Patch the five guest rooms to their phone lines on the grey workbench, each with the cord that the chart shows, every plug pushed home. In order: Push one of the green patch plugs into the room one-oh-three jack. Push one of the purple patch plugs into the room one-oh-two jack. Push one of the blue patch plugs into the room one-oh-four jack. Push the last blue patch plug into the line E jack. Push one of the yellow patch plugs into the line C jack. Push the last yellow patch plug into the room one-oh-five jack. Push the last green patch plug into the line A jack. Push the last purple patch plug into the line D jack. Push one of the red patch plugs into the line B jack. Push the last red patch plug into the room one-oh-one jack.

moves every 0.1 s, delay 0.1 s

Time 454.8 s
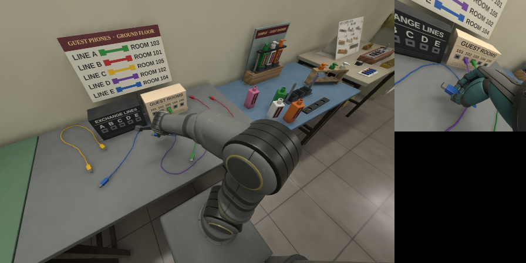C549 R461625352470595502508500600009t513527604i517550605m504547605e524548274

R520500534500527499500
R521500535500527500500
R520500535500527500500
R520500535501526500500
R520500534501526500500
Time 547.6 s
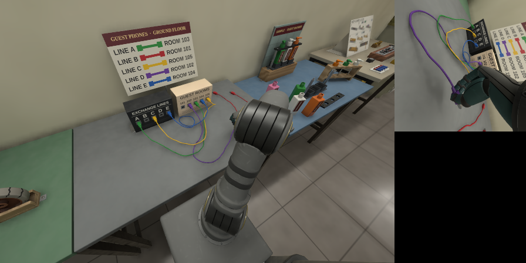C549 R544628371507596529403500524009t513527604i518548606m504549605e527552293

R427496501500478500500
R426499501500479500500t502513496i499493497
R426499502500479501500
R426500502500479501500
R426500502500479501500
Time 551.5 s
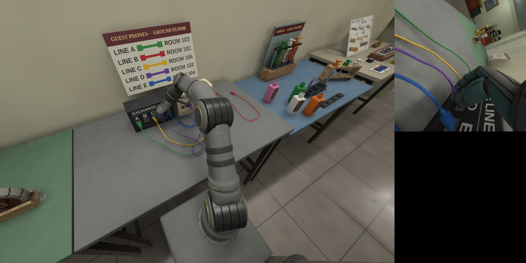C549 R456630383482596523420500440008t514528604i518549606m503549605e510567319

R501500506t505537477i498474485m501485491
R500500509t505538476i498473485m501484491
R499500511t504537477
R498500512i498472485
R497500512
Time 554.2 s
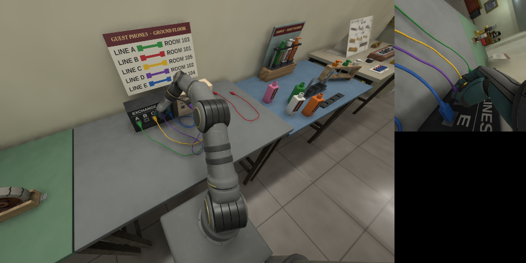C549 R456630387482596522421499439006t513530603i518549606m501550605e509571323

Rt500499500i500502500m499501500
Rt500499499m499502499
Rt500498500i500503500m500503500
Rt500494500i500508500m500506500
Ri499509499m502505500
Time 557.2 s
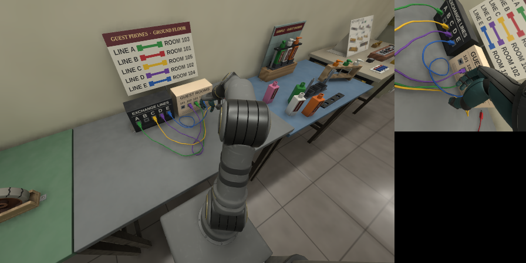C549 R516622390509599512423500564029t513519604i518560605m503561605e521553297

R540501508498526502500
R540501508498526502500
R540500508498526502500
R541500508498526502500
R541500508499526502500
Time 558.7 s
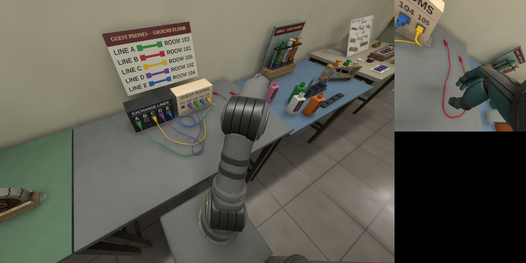C549 R563623398503600499514500599029t513519604i518560605m503561605e524557305

R544520508501523502500
R540522507501519502500
R528518505501513501500
hold
R506505501
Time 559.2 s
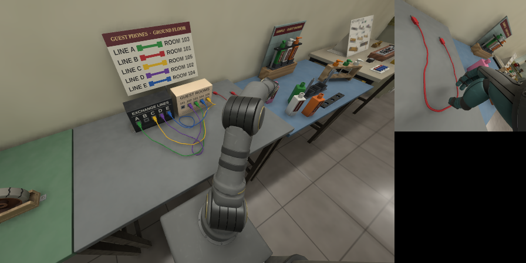C549 R579630400500600500542500591029t513519604i518560605m503561605e527563313

hold
hold
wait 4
R498499500
hold
hold
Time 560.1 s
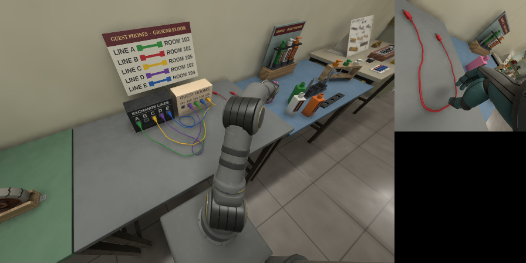C549 R581631400500600500544500590029t513519604i518560605m503561605e527564314

hold
R500500501
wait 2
R497514502
R494528503
R493537503
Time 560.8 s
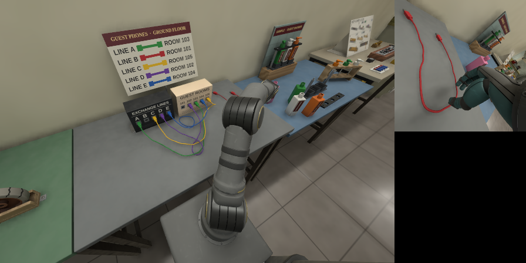C549 R580633401500600501544500590029t513519604i518560605m503561605e527564314

R495536500
R497526487
R499517471
R500508458
R500503451
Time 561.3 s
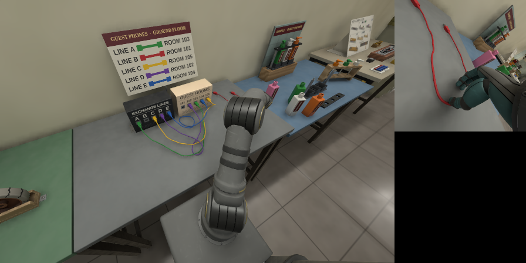C549 R578644397500600501544499590027t513520604i518560605m503561605e528564315

R501503448
R501502447t499495501
R500502446t499493501
R500502446t498492501
R500501446t498491501
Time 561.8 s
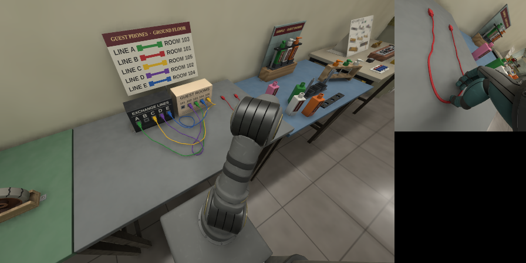C549 R579644375500600501544499590025t514522604i518560605m503561605e529554298

R500497452
R500486473t498491501
R500472498t499493501
R500461518t500501500
R499458526t501504500
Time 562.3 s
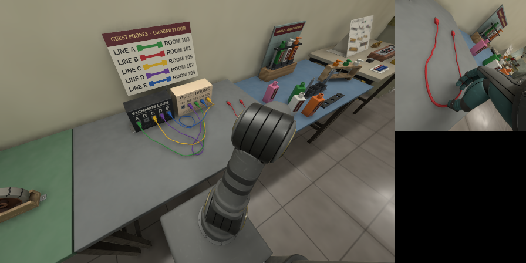C549 R578638366500600501544499590034t512513605i518560605m503561605e526551289

R500468520t501505500
hold
R500492505
hold
hold
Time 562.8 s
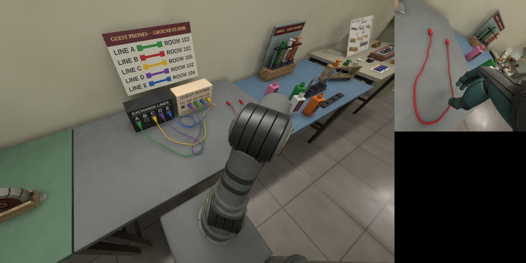C549 R578630371500600500544500590029t513518605i518560605m503561605e526551290

hold
R498490504501504502500
R496481509502509504500
R490478521503514506500
R484481534504518508500
R478489546505520508500
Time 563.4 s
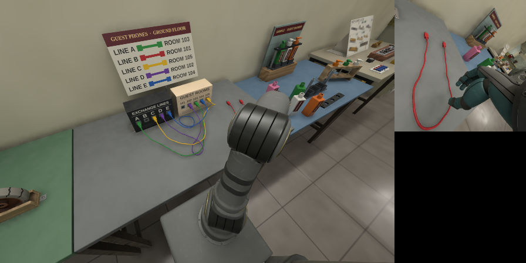C549 R577625373497600502550500586029t513518605i518560605m503561605e525551289

R474494554507521508500
R472498557508521508500
R471500559508522508500
R471502559509522508500e478521542
R470505559509522507500
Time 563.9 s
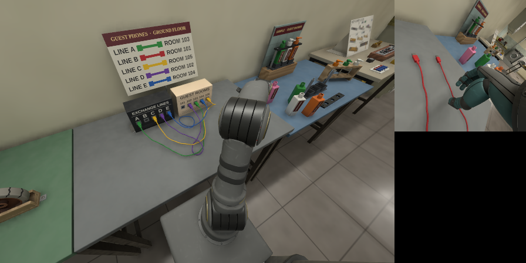C549 R568622393488598512572500570029t513518605i518560605m503561605e521555301

R470511557510521506500
R471518554510521505500
R475524547509518504500
R480526538508515504500
R487520525505510502500
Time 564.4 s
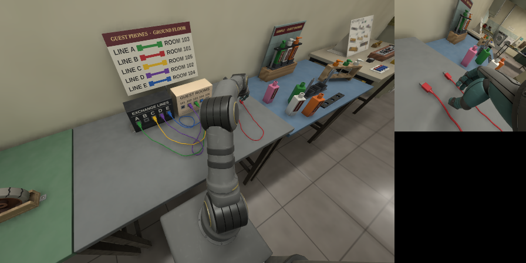C549 R557627416485595528589500546029t513518605i518560605m503561605e512566318

hold
hold
R499501502
hold
hold
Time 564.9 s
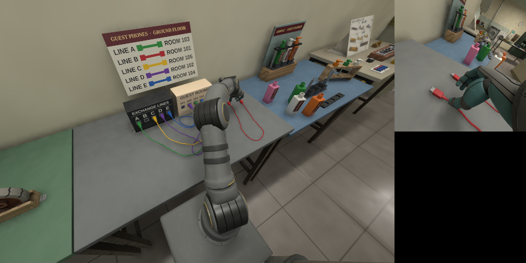C549 R554632422486593533592500538029t513518605i518560605m503561605e509572323

R496508509500499500500t500502500i500498500m500497500
R493516518t500504499i500499500m500499500
R492523521500498500500t501509498i500495499m500497499
R493526518t500502500i499500500m500499500
R496524510t500506499i500496500m500498500
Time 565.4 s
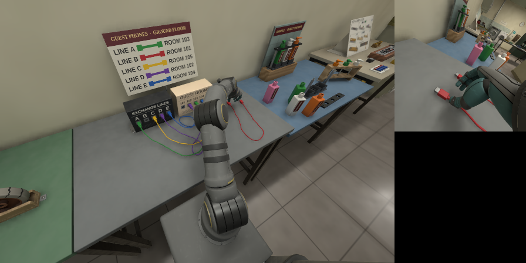C549 R552637427486593533592500540022t513523604i518558605m503558605e510578327

R498522505t500496501i500501501m500500501
R499514501
R500508500t500496501
hold
Rt500503500i500497500m500497500
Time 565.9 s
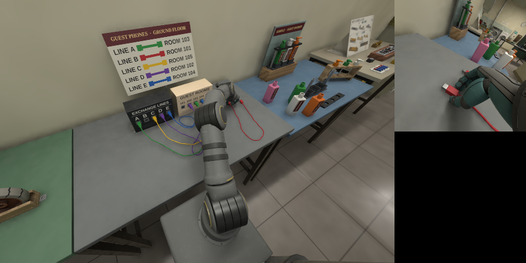C549 R552643429486593533592500540024t513521604i518558605m504558605e509580329

Rt500506500i500494500m500495500
Rm500495500
Rt500505500i500494500m500495500
Rt500505500i500494500m500495500
R499501500t499500500i500499500m500495500
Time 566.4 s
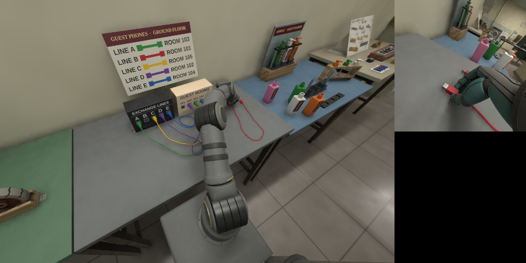C549 R552643429486593533592499540013t513526605i518552606m504553605e509580329

Rm500495500
Rt500502499i500498499m500499500
Rt501510497i500492498
Rt502517495i499488497m500498499
Rt502521493i499486495m500496498
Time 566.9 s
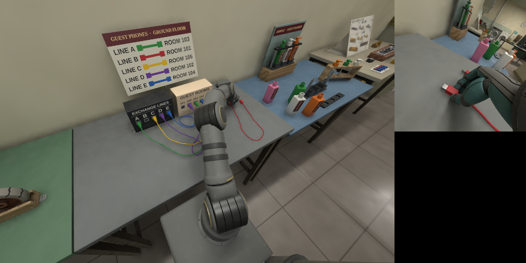C549 R552643429486593533592499540010t513527605i518550606m504550605e509580329

Rm500495498
Rt502518493
hold
hold
R497490497
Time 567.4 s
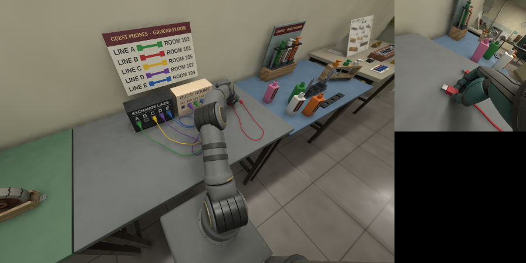C549 R552643429486593533592500540008t512528604i518550606m504550605e509580329

R494478492
R486463486t504515495i499488495
R478455479t504512496i499489496m500496498
R465458472
R454467466t503514496
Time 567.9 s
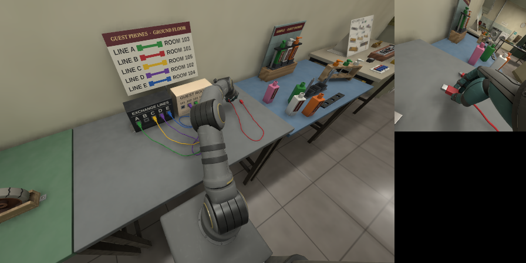C549 R545631423486593533592500540009t513528604i518550606m503549605e505572322

R445480463t503516495i499488495
R439490462t503517494i498486495m500496498
R436496461t503518494m500495498
R435499461500499500500
R435500461
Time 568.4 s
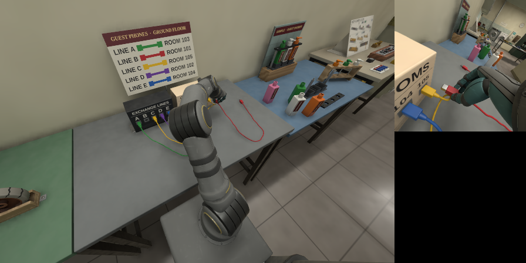C549 R522626409486593534591499540009t512528604i517550606m503549605e493563306

R435500461
R435500462
R435500461
R435500462499500500500
R435501461
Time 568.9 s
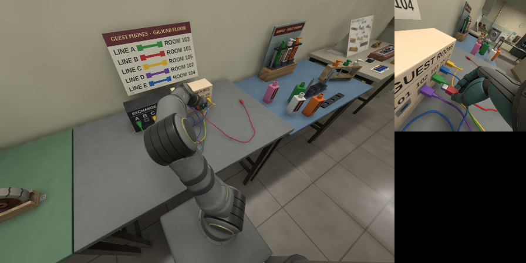C549 R497626394485593534591499541008t512528605i517550606m503549605e484560291

R435500462
R435500462
R435500462
R435500462
R435500461t503512496i500488496m501497499
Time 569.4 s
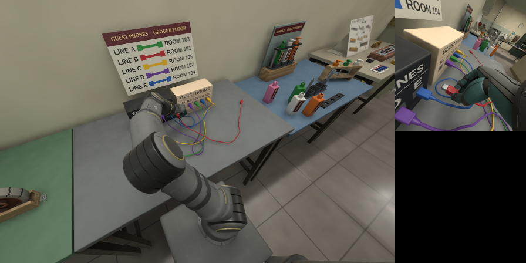C549 R473626381486593533591499541008t512528605i517550606m503549605e480561281

R436500463
R436502468
R439505477
R449509493
R463511507
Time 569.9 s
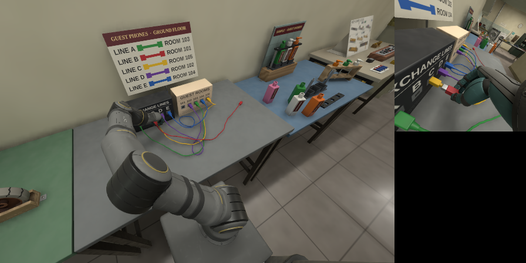C549 R448627369486593534591499541009t513528605i517550606m504549605e473566275

R478510512
R490506509500499501500
hold
R500500502500499501500
hold
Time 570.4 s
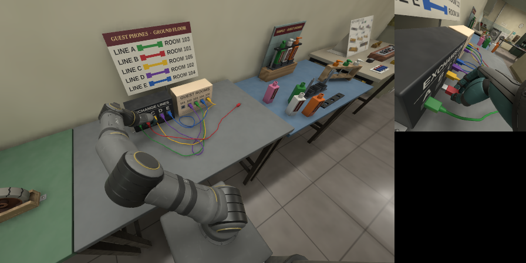C549 R441630371485593533591500542009t513528605i517550606m504549605e468572279

hold
hold
R500500502
R500500504
R499500506
R498500506
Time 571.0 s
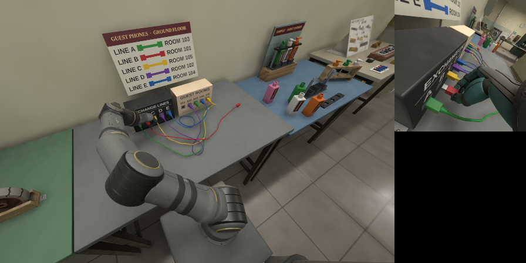C549 R440630372485593533591500542009t513528605i517550606m504549605e468572279

R498500506
R498500506
R498500505
hold
Rt503513496i500488495m500497498
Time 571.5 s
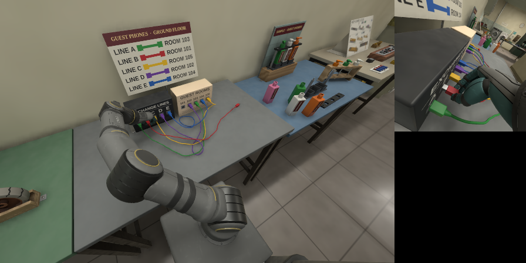C549 R440630374485593533591500542009t512528605i517550606m504549605e467574281

Rt503515495i500487495m500496498
Rt504517494i500486494
Rt504518494i499485494
Rt505522491i498483492m500494497
R498500503t506533483i498475487m500490495
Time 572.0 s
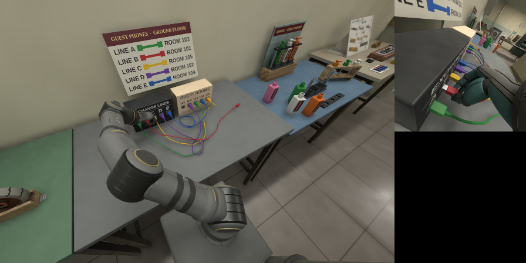C549 R440630374485593533591500542009t512528605i518550606m504549605e467574282

R496500504t508539476i499471483m501487493
R496499506t508540476i501470483
R494499507
R493500509m499486493
R492500509
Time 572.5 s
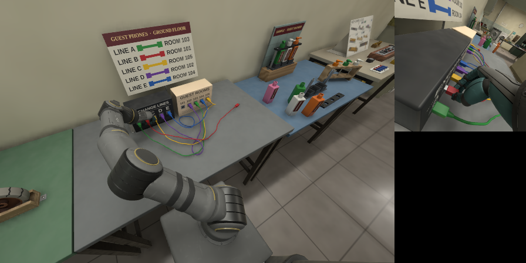C549 R439630375486593533591500541008t511529604i518550606m505550605e466575283

R492501510
R492501509
R493501508t510538476i499471484m504486493
hold
hold
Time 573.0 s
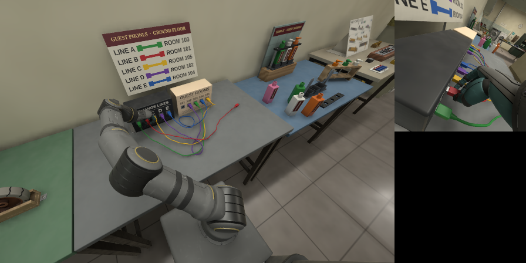C549 R438629377486594533591499541007t508530603i517550606m500551605e465576286

hold
R492502507
R491502506
R492501505
hold
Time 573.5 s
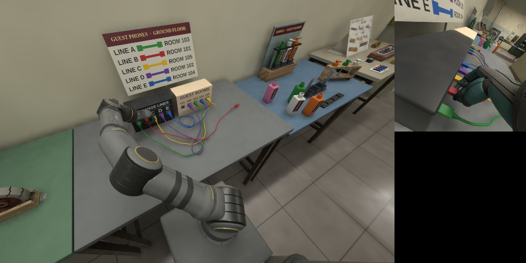C549 R437629377486593533591499541007t509531603i517551606m500551605e465577286

hold
hold
hold
hold
R497501504t504521491i500483494m502492497
R500502502t499500500i500499500m500499500
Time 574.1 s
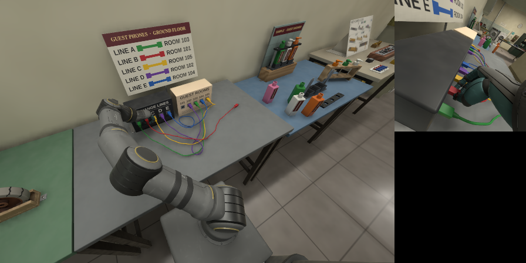C549 R437629377486594533592499540007t509531603i516551606m500551605e465577286

R501502501t500499500i500501500m500501500
Rt500498500i500501500m500502500
Rt500499500i500502500m500503500
Rt500498499i500502499m500504500
Rt502493500i501505499m500508500
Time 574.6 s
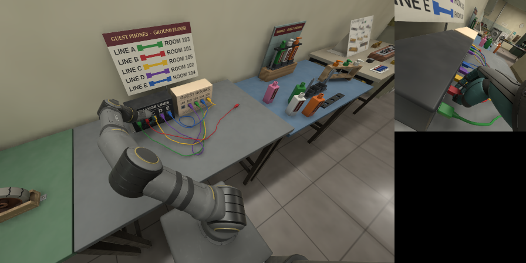C549 R437630377485593533591500542012t509528604i516554607m500552605e466576284

Rt503493500i501504499m502508500
Rt503495501i501502499m503504500
R502497500t502496501i501502500
R506486495499497500500t501496501i501502500m502501500
R513475490498494499500
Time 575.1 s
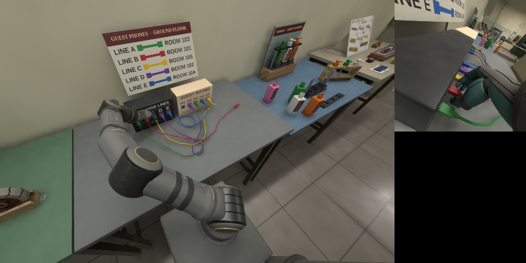C549 R438630377485593533591500542025t512521604i517558605m503559605e466575284

R522471491496488498500
R530475496495482496500
R535485504494477496500
R537493509494475495500
R537497512494475495500
